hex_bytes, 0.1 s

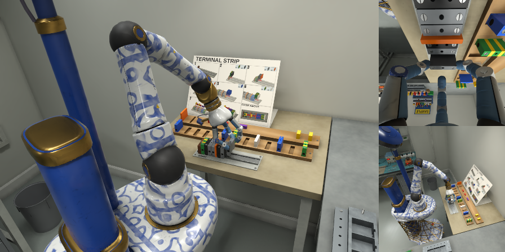R 111 596 861, 41 89 -21, 79 -23 57, 42, tips 0 -33 147, 30 21 147, -15 9 142. Base. Camera 675, -5 51 86, 100 9 0

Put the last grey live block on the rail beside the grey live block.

8357D781A81980A7D9CF4800800800800800800800800800800800800
